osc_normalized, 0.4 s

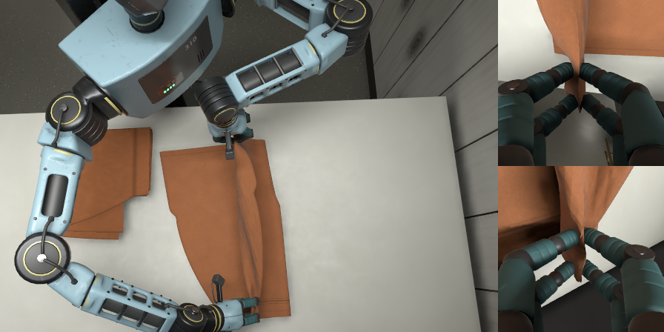R 599 -277 90, 40 48 -78, 50 60 62, 0, tips 18 -9 129, 19 8 132, -19 4 131, -19 -14 129. L 284 -11 205, 6 8 -100, -64 -76 -10, 0, tips 18 4 130, 19 -13 130, -19 -9 131, -19 7 131. Base. Camera 519 -200 1188, -15 15 -98, 73 69 0

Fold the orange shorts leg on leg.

[0.121, 0.243, -0.003, -0.006, -0.009, 0.053, 1.00, 0.000, 0.000, 0.000, 0.000, 0.000, 0.000, 0.000, 0.000, 0.000, 0.000, 0.000, 0.000, 0.070, 0.176, 0.000, 0.007, -0.008, 0.054, 1.00, 0.000, 0.000, 0.000, 0.000, 0.000, 0.000, 0.000, 0.000, 0.000, 0.000, 0.000, 0.000, -0.069, -0.110, -0.050]
